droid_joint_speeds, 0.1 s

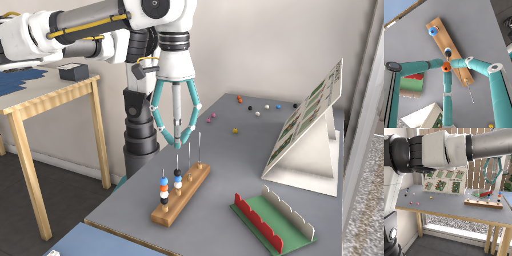R joints 83 114 -59 107 -79 104 72, 288 -557 970, 0 0 -100, -26 97 0, 13, tips 0 -16 199, 10 5 199, -11 5 199. Torso joints 237. Base. Camera 421 -1143 1283, -15 89 -43, 99 16 0

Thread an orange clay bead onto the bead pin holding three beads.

[-0.01, 0.04, -0.13, 0.08, -0.02, -0.15, 0.02, 1.00, 0.000, 0.000, 0.000, 0.000, 0.000, 0.000, 0.000, 0.000, 0.000, 0.000, 0.000, 0.000, 0.00]
